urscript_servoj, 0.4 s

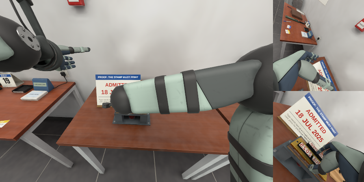R joints 152 2 63 109 66 -13 20, 462 -10 125, 8 -3 -100, 98 -16 8, 26, tips 13 13 105, 13 66 106, 6 37 55, -8 35 49. L joints 170 31 69 109 81 -6 93, 477 161 380, 86 -46 -21, -34 -84 43, 81, tips 13 10 103, 18 -89 104, 3 -89 105, -11 -90 102. Torso joints 528. Base. Camera 139 -7 475, 79 -8 -61, -10 -100 0
servoj([2.6559, 0.0279, 1.0994, 1.8973, 1.1434, -0.2318, 0.3493]) # right
rq_move(174) # right
set_thumb([0.013, 0.013, 0.105]) # right
set_index([0.013, 0.066, 0.106]) # right
set_middle([0.006, 0.037, 0.055]) # right
set_ring([-0.008, 0.035, 0.049]) # right
servoj([2.9645, 0.5407, 1.1958, 1.8992, 1.4099, -0.1080, 1.6191]) # left
rq_move(0) # left
set_thumb([0.013, 0.010, 0.103]) # left
set_index([0.018, -0.089, 0.104]) # left
set_middle([0.003, -0.089, 0.105]) # left
set_ring([-0.011, -0.090, 0.102]) # left
set_torso([0.528])
set_base([0.000, 0.000, 0.0000])

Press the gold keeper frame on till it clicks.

servoj([2.6447, 0.0315, 1.0980, 1.8288, 1.1247, -0.2860, 0.2903]) # right
rq_move(179) # right
set_thumb([0.012, 0.014, 0.105]) # right
set_index([0.013, 0.065, 0.106]) # right
set_middle([0.005, 0.037, 0.061]) # right
set_ring([-0.008, 0.034, 0.055]) # right
